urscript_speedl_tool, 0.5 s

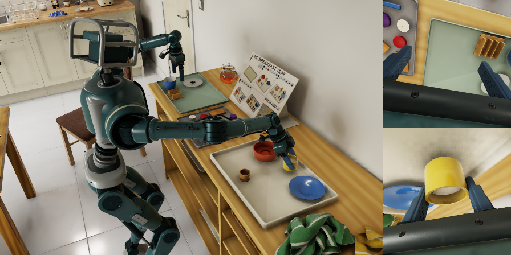R 365 921 1108, 46 87 -19, 39 -1 92, 58. L -122 761 1694, 0 100 0, -37 0 93, 110. Base. Camera 976, -3 55 84, 100 6 0

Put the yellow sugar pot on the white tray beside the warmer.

speedl(in_tool([0.013, 0.000, 0.021, 0.00, 0.00, 0.00]), a=5) # right
rq_move(89) # right
speedl(in_tool([0.000, 0.000, 0.000, 0.00, 0.00, 0.00]), a=5) # left
rq_move(0) # left
set_base([0.000, -0.001, 0.000])
